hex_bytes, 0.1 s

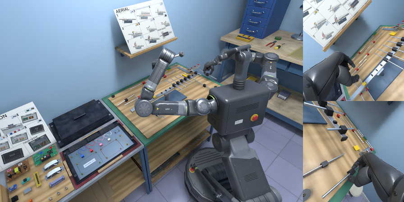R 441 854 1307, 0 100 0, -89 -1 46, 11, tips 15 28 124, 15 65 125, 7 44 65, -10 41 57, -21 41 52. L 25 617 978, -3 99 10, 37 10 -92, 15, tips 15 -26 124, 16 -68 125, 6 -44 74, -10 -40 66, -22 -40 60. Base. Camera 1739, -4 66 75, 100 6 0

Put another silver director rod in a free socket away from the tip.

8277EB6F27FA7FC89AFFF80080080080080080080080D7FF800800800800800800800800800800800800D89800800800800800800800800800800800800800800800800800800
